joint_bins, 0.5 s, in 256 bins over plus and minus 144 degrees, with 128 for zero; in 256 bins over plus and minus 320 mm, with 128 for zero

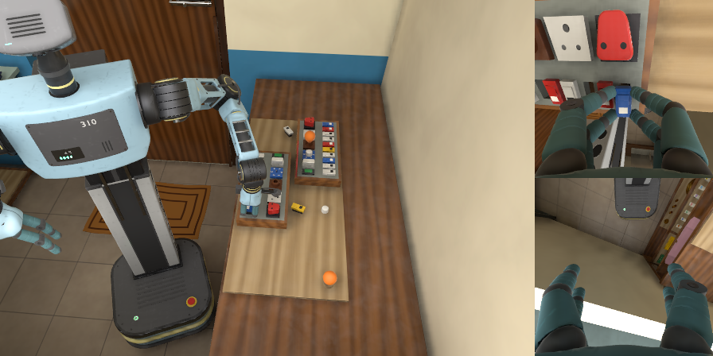R joints 127 44 -101 115 -60 92 159, 380 -130 427, 0 0 -100, 0 100 0, 112, tips 19 -66 131, 19 66 131, -19 66 131, -19 -66 131. L joints -57 34 32 130 -133 91 -21, 171 407 80, -14 -3 -99, 91 -39 -11, 15, tips 19 15 129, 19 -16 130, -19 -16 130, -19 15 130. Torso joints 806. Base. Camera 926 226 1132, -62 20 -76, 30 95 0

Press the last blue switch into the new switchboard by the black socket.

128 128 128 128 128 128 128 255 128 128 128 128 128 128 128 128 128 128 128 128 126 122 129 130 125 123 124 1 128 128 128 128 128 128 128 128 128 128 128 128 128 128 128 128
